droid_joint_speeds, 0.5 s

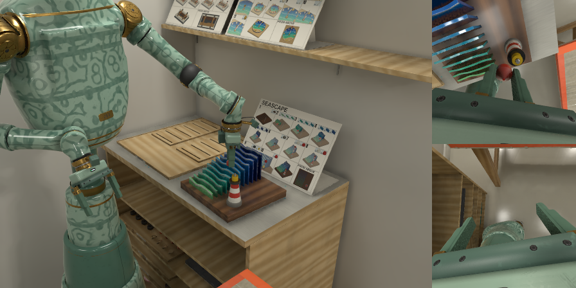R joints -30 7 -25 121 0 -76 50, 249 -142 1034, 49 -1 -87, -1 -100 1, 110. L joints 39 29 -48 76 80 -107 103, 470 247 1072, 0 0 -100, 62 -79 0, 27. Torso joints 639. Base. Camera 1094 -833 1707, -49 77 -41, 84 54 1

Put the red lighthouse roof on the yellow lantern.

[0.00, 0.00, 0.00, 0.00, 0.00, 0.00, 0.00, 0.00, 0.09, -0.15, -0.01, -0.25, -0.07, 0.07, -0.06, 0.99, 0.000, 0.000, 0.000, 0.000]
